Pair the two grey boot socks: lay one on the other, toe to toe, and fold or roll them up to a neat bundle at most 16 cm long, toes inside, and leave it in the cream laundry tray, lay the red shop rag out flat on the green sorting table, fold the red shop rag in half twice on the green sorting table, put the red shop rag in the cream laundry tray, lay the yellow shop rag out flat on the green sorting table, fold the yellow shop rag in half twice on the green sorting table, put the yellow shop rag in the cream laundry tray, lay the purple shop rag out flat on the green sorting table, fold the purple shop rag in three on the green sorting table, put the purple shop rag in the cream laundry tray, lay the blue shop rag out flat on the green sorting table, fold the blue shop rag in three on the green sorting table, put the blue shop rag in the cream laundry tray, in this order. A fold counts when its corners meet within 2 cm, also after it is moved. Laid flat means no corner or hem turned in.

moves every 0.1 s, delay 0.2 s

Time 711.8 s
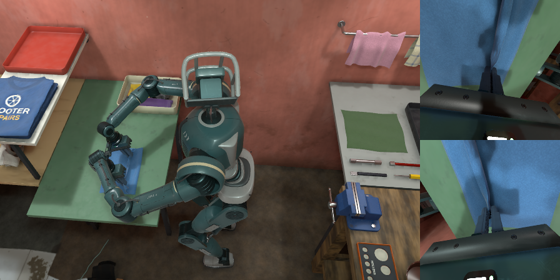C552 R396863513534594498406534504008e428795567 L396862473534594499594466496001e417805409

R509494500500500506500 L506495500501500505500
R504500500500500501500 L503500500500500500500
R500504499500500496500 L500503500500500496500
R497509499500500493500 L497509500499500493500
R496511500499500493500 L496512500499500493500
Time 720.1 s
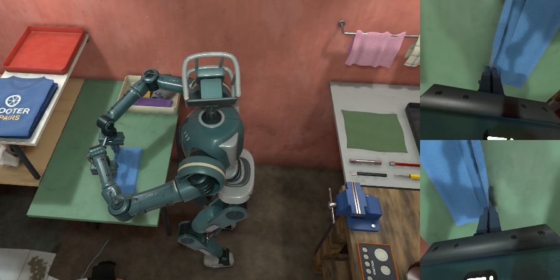C552 R381855515498600500400498500002e428788570 L382854474499600500600501500002e416798407

R533507500501500513500 L533507499500500513500
R529516499501500513500 L530517498500500513500
R522523499501500512500 L523524498500500513500
R516524499500500512500 L516525499500500512500
R509516500 L508517500500500507500
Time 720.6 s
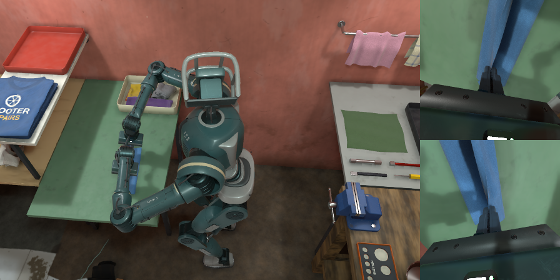C552 R397856515474597501403474500002e434786583 L398856473474597501597526500002e419799398

R503506500500500503500
Re499498499
L500500500
hold
hold
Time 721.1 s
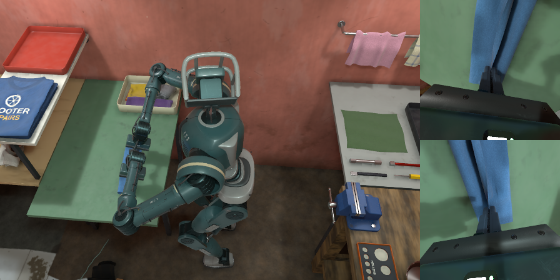C552 R401862515466594501406466500002e436791584 L401862473466594501594534500002e421804397

R502499501500500496510 L502499499499500497510
R504499500500500492516 L504499499499500493516
R505499500500500491500 L505499500499500491500
R505500500499499491515 L506499501500500490513
R505500500499500490500 L505499501500500490500
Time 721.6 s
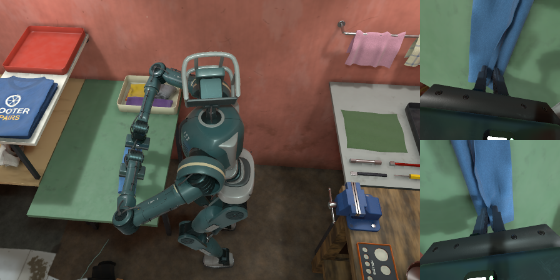C552 R402862515473596501404473501016e436790584 L403861473473596500596527500018e421803397

R505500500500500490509 L505500500500500491509
R505500500500500490500 L505501500500500491500
R505500500500500491500 L505501500500500491500
L504501500500500494500
hold
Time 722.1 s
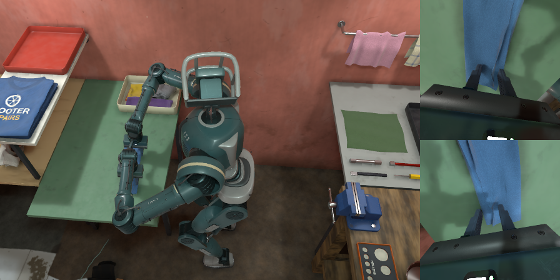C552 R404862515490600500400490501036e435789583 L405861473490599500599510500036e420803398

R501500500
hold
R500501500500500499500 L499500499500500499500
R498502502500500494500 L496501497500500495500
R496502503500500489500 L494502494500500489500
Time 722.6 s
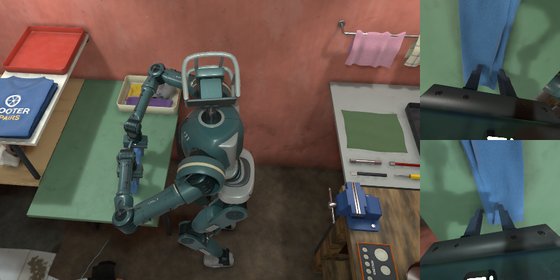C552 R405862515493600500400493500036e435789583 L406862473493600500600507500036e420803398

R496502503500500487500 L495502493500500486500
R498502502499500487500e495500492 L497502494500500487500
R500501503500500491500 L500501495500500492500
R502500504 L503500495
R507500504 L507500495
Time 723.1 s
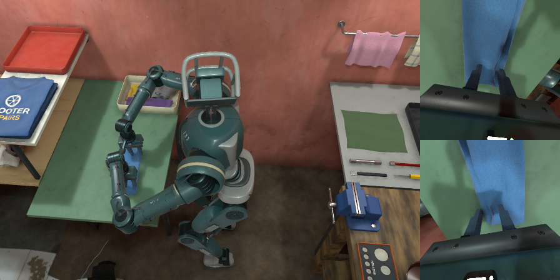C552 R403863516512599499401512501036e433790580 L404862470513599500599487500036e420804398

R509500504500500500500 L511500495
R511501504 L514500496
R512501504 L515500496
R513500503 L515501496e502498494
R513500503 L516501496
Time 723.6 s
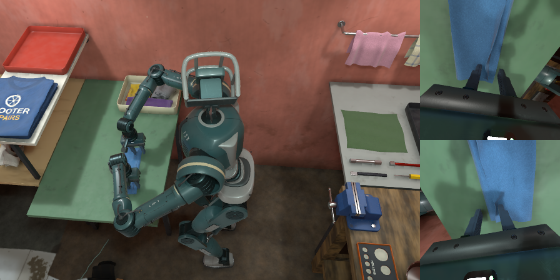C552 R408863518514599500401514500036e434790581 L409862468513599501599487500036e422804395

R512500503 L514500496
R511500502 L513499497
R509498501500500501500 L510498498
R507494500500500503500 L507495498500500502500
R505486500500500504500 L504486499500500505500
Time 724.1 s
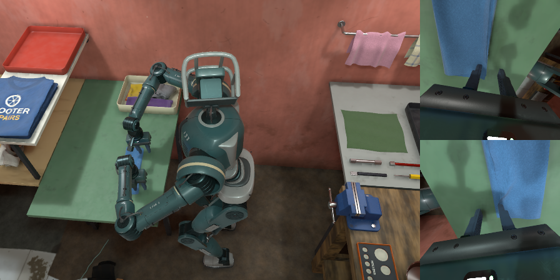C552 R414863520514599500401514500036e436790585 L417862466513599501599487500036e423804392

R504479501500500505500 L502479499500500506500
R502484501500500504500 L501485500
L501495500
hold
hold
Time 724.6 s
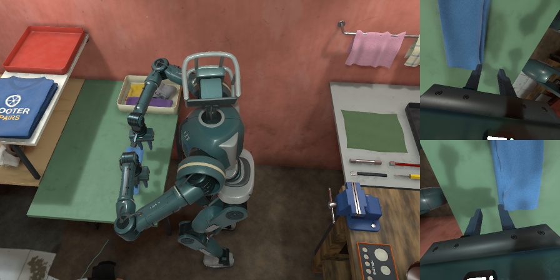C552 R416856520506600500400506500036e438787588 L419856465507600500600493500036e423801390

R497499501500506500500 L497498500499493501500
R494497502501513501500 L494497499499486501500
R492496502501517501500 L492496499500483501500
R492497502500516502500e501495502 L492497498500483501500
R493497503500516502500 L493497498499484502500
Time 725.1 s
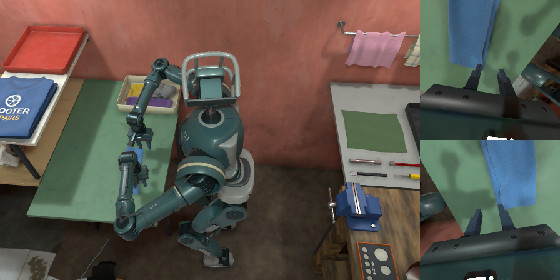C552 R414855520506600500401506513036e438786588 L417855465506600500599494513036e423801390

R493497503501516501503 L493497499499484502503
R493497502501516501500 L493497499499483502500
R493498502501516501500 L493498498500483501500
R493498502501516502500 L494498498500483501500
R494498502500516502500 L494498499499483501500
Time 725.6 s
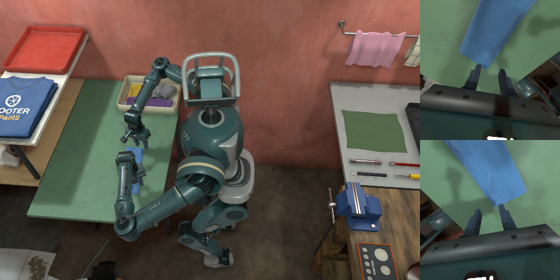C552 R411854521503600499409503541039e439785589 L413853464503600501590497543039e424801390

R494499502500516502500 L494498499499484502500
R494500502501516501500 L495499499500484502500
R494500501501516501500 L495500499500483501500e500498499
R494499501500516501503 L495500499500483500503
R494500502499515500500 L495500499500484500500
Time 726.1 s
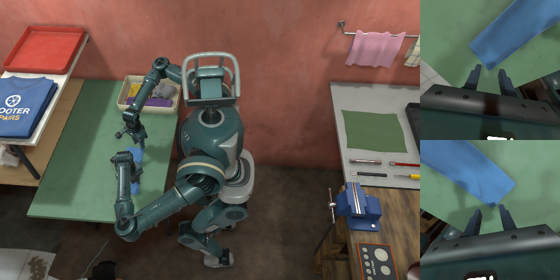C552 R407853523501600500425500567039e439785589 L410852464500600501573499568039e424801389

R495500502499515499500 L495500499501484500500
R495500502499515500500 L495500499501483500500
R495500502499515500500 L495500499501483500500
R495500502499516500500e500498500 L495500499501484500500
R496500501499516499500 L496500499501484499500
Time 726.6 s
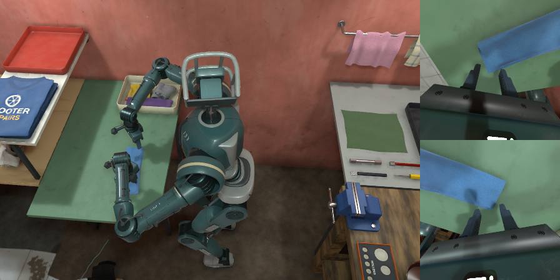C552 R404853524500600498447501585042e439786589 L407852463500600502549498587042e424802389

R496500501499515499500 L496500499501483499500
R496501501499515500500 L496501499501483500500
R496501502499515500500 L496501499502483500500
R496500502499515500503 L497500499502484500503
R496500501499515500500 L497500499501484500500
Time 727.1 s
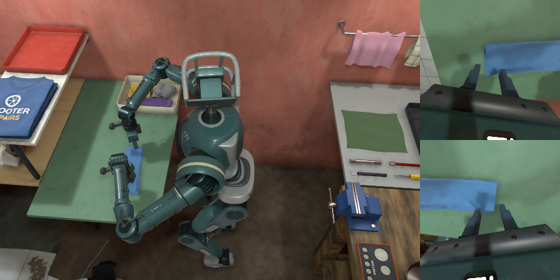C552 R402853524500600496474504596042e439786589 L405853463500600504520496598042e425803388

R497501501499515500500 L497500500501485500500
R498501501499509499500 L498500500500490499500
hold
R500500500500500500500 L500500500500500500500
hold
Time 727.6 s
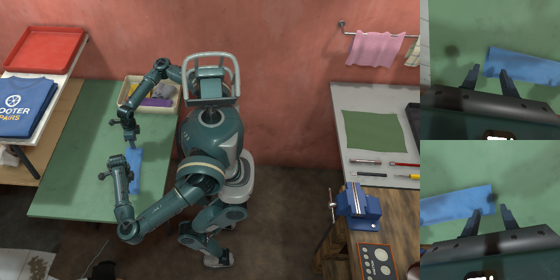C552 R400853525501600494496506600045e440787590 L404853462500600505495495600045e426804387

hold
hold
R499511500 L506507513496498500500
R499521499 L511513525491495499500e484505535
R499524500 L511515527489494499500
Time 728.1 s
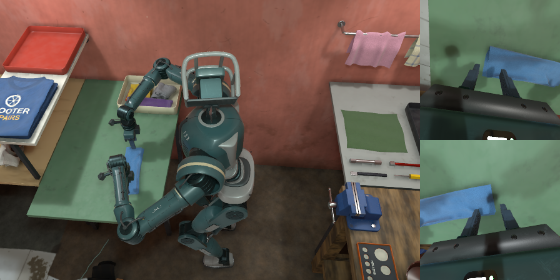C552 R400854525500600495496505600045e440787590 L404853462500600505495495600045e426804387

R499519500e499506498 L508513520489495499500
R500514499e498503497 L505512510493496500500
R500510499 L502511503496498500500
R500507500 L501510500
R500505500 L500508500
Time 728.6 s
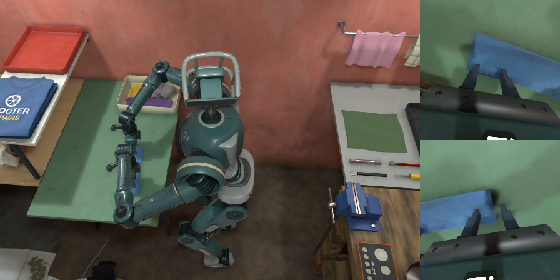C552 R400864525500600495496505600045e439791589 L408860473502599489487511598045e419807404

R500504500 L500505499501500500497
L500502497
L501501493500500500500
L502500490
L502500487
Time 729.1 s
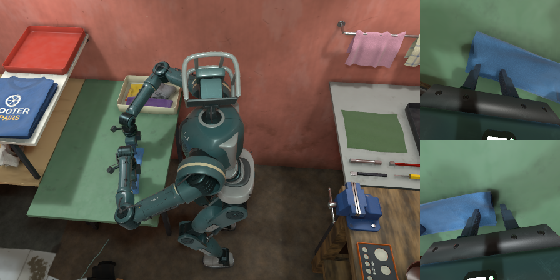C552 R400865524500600495496505600045e439792588 L408863472502599488487512598042e420809404

L502500485
L503501484
L503501483500500500503
L503500483
L502500483
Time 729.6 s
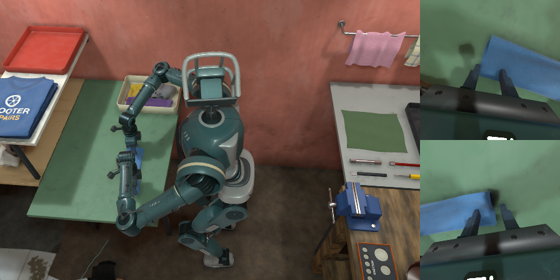C552 R400865524500600495496505600045e439792588 L410863464502599488487512598042e422808397

L502501484
L502501484
L502500484
L502500484
L501501486
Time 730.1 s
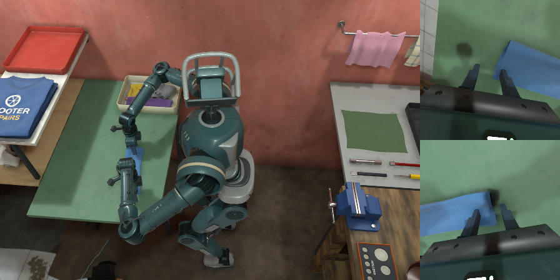C552 R400865524500600495496505600045e439792588 L411863456501599489487512598045e426808389

L500500490
L496496496503503500500
L492490501506505500500e502490491
L486482506508506501500
L483478509508506501500
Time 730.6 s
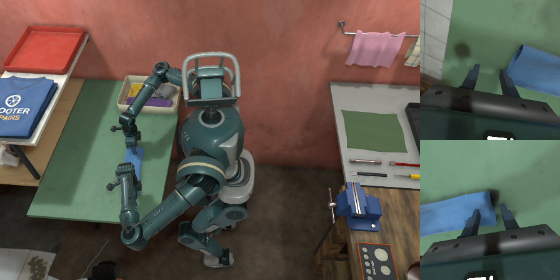C552 R400865524500600495496505600045e439792588 L411862451501600491489509599045e430806383

L488485506
L496495502
hold
hold
L498507512502500500500
L496514523503500500500
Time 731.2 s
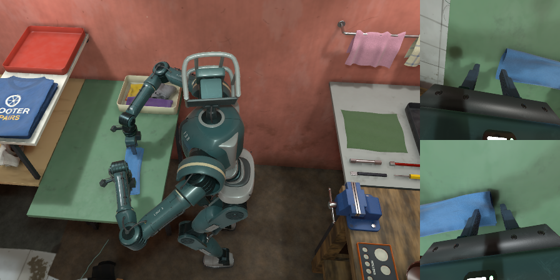C552 R400865524500600495496505600045e439792588 L406855453500600500496500600045e429802381

L495516523504500500500
L497515516504500500500
L498513508
L499512503
L499510501
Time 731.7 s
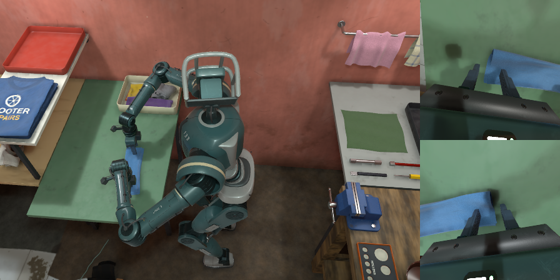C552 R400865524500600495496505600045e439792588 L405861461500600505496495600045e427806387

R500504500499500500494 L500507500500500500493
R500504499 L500504501501500500500
R500504498499500500488 L500503502501500500493
R501504496 L500503503
R501504498499500499494 L500503503501500500493
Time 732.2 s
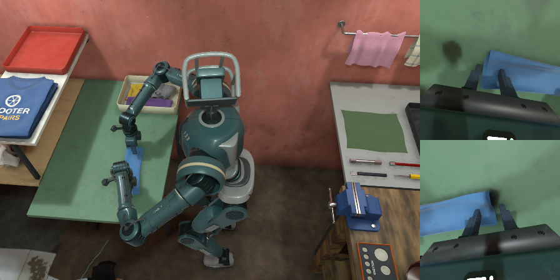C552 R400865524500600494496506600040e439792588 L404864462500600506496494600038e428808387

R501504497 L500503504
R501504498499500499494 L500503503501500499495
R501504497498500500500 L500503504502500499500
R500504498498500500494 L500503503502500500493
R500504497498500499500 L500503504502500500500
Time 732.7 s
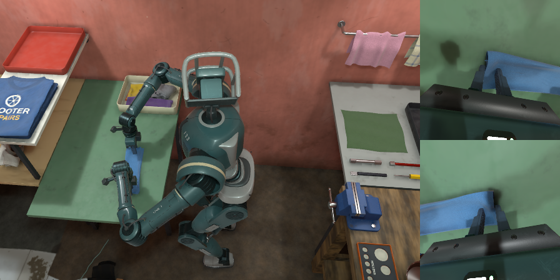C552 R400865522500600492495508600023e439793588 L404864464499600508496492600023e427809388

R500504497498500499493 L500503503502500500494
R501504496497500500500 L500503503503500500500
R501505497496501500496 L500504502504500500497
R501505497495501499500 L500504503505500499500
R501505497495500499495 L500504502505500499495
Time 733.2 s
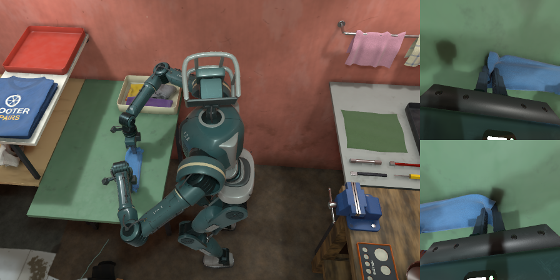C552 R400865521500599488495512599012e440793589 L404864466499599512496488599011e428809387

R501505496496500499495 L500504502504500500500
R501505496497500499495 L501504501502500500500
R501505496498500499495
hold
hold
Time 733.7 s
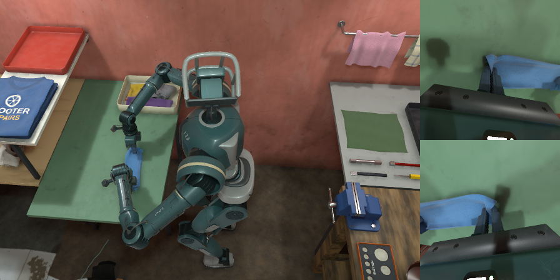C552 R400864521501598482496518598008e441794590 L404864467499598519496481598003e430810385

hold
R501498496498499500500 L501497501501500499500
R501492496497499500500 L501491501502499499500
R500486499497499500500 L500485501502499500500
R501483500498499500500 L500483501502499501500
R500483500498499500500 L499483500503499500500
R500484500 L499486500
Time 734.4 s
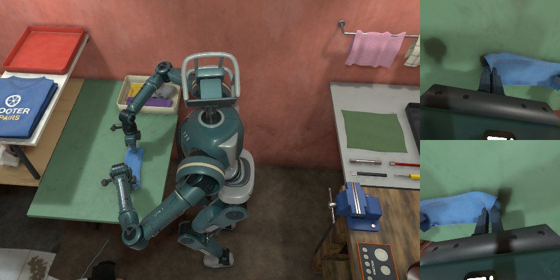C552 R400861520501598478495522597008e442794591 L404861467499598521495479598003e430809384

R500490500499500499500 L500491500501500500500
R500497500
hold
hold
hold
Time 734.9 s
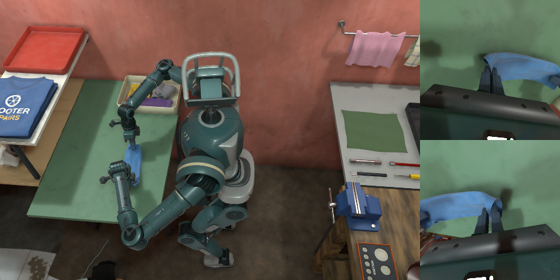C552 R400855520502597476495524597008e443791593 L404855467499597524494476597003e430807383

R500510500502500501500 L500510500498500500500
R500518500504500501500 L500518499496500500500e497502506
R500520500506500500500 L500519499494500500500
R500515501506500500507 L500515499494500500500
R500509502506500501500e494497494 L500510500495500500500
R499504503506500501510 L500505500
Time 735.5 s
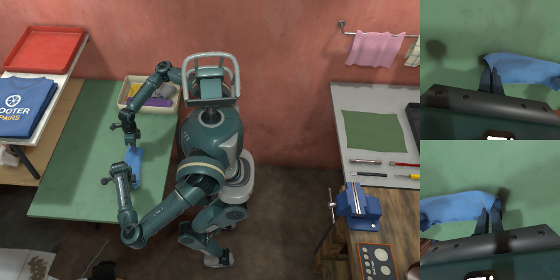C552 R400861520501598481494519598008e441793591 L404860467499598519494481598003e429808385

R499500504506501500506 L500501500499500500500
R500499506507501500507
R500498507507501500500
R500498507506501500520
R500498507506500500500 L500501500
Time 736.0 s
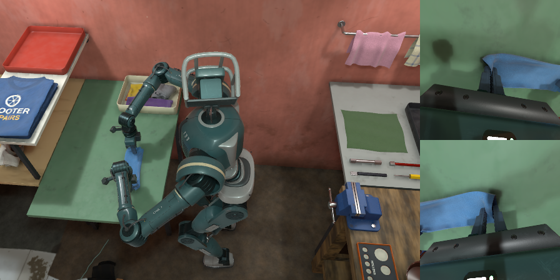C552 R400863521500600492495508600019e438792587 L404863467499599515494485599003e428808387

R500498507506500500511
R499499507505500500500
R499499509504500501500
R500500511503500501500
R500501512
